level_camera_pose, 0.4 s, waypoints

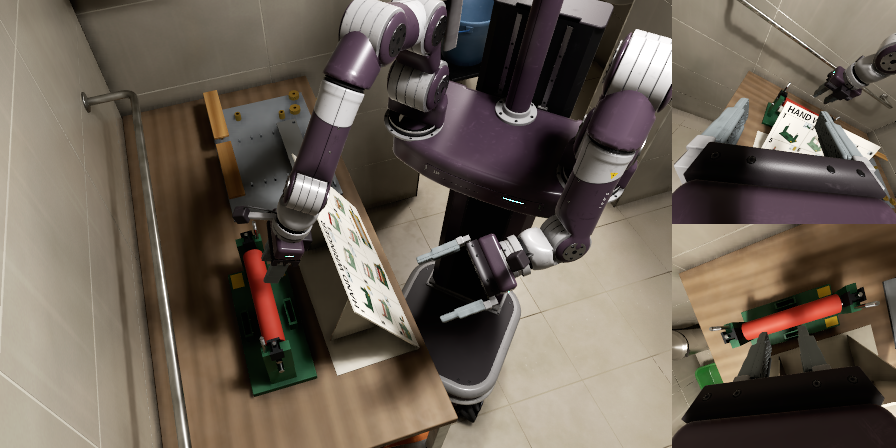R -152 909 586, -37 93 -4, -16 -2 99, 39. L 143 826 485, -92 32 -21, -32 -34 88, 94. Base. Camera 1170, -2 80 60, 100 3 0
R462727397463593496484498599039 L536707371408532479468466588094 B500500500

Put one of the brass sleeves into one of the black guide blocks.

R455728434457590507506495600039 L536707371408532478468466588094
